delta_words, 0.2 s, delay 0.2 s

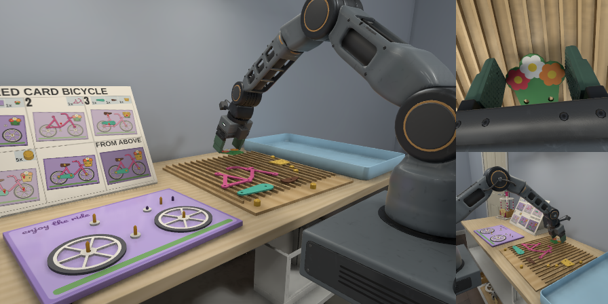R 3 212 1008, -28 90 33, 76 0 64, 71. Base. Camera 291, 0 23 97, 100 -2 0

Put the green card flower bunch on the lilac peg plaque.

R left 51 up 1 near 87 ccw 1 close 10 B500500500
